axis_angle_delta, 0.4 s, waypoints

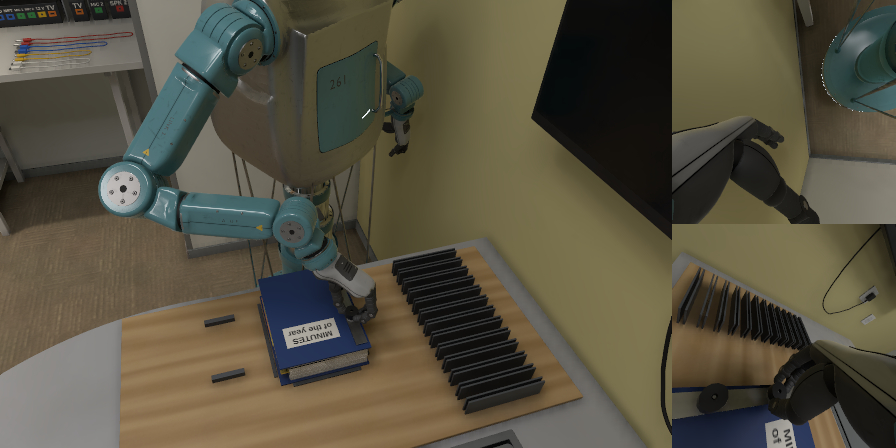R 375 -292 840, -1 0 -100, 96 28 -1, 17, tips 13 30 124, 23 64 125, 5 61 124. L 14 318 786, -80 14 -59, -60 -29 75, 96, tips 15 12 123, 21 -106 124, 4 -106 125. Base. Camera 729 -795 1592, -47 59 -66, 77 63 2

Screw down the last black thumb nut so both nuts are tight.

right position: 0.1 0.2 0.0; rotation: -0.01 -0.02 -1.00 37.3; gripper: 1.9; thumb: 0.0 -0.1 0.0; index: 0.0 0.1 0.0; middle: 0.0 0.1 0.0
left position: 0.0 0.0 0.0; rotation: 0.00 -1.00 -0.01 0.1
base: 0.0 0.0 0.0
